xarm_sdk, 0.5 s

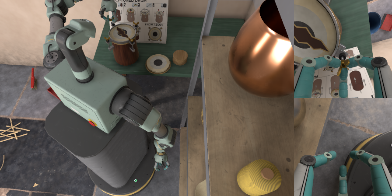R 88 -314 333, -34 -25 -91, -28 95 -15, 36, tips 0 -26 146, 22 13 147, -22 13 147. L 548 353 1008, 0 0 -100, -66 75 0, 10, tips 0 15 131, 12 -7 132, -10 -4 130. Base. Camera -224 -482 1839, 42 33 -85, 56 -83 -4
right.set_servo_cartesian([87.8, -314.3, 333.1, -170.4, -22.9, -167.2])
right.set_gripper_position(213)
right.move_thumb(0.0, -25.7, 146.4)
right.move_index(22.3, 12.9, 146.7)
right.move_middle(-22.5, 12.9, 146.7)
left.set_servo_cartesian([547.9, 353.3, 1008.3, -179.9, -0.4, -138.4])
left.set_gripper_position(60)
left.move_thumb(0.0, 14.9, 131.0)
left.move_index(11.6, -7.2, 131.8)
left.move_middle(-9.5, -4.3, 130.2)
base.move(0.0, 0.0, 0.0)

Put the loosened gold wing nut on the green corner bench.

right.set_servo_cartesian([88.0, -314.2, 333.0, -170.4, -22.8, -167.2])
right.set_gripper_position(214)
right.move_thumb(0.0, -25.7, 147.0)
right.move_index(23.0, 13.0, 146.6)
right.move_middle(-22.0, 13.0, 146.6)
left.set_servo_cartesian([546.4, 354.7, 1018.0, -180.0, -0.4, -142.5])
left.set_gripper_position(0)
left.move_thumb(0.0, 11.7, 129.4)
left.move_index(3.2, -1.9, 125.3)
left.move_middle(-5.3, -2.6, 127.2)
base.move(-0.1, -0.1, 0.0)
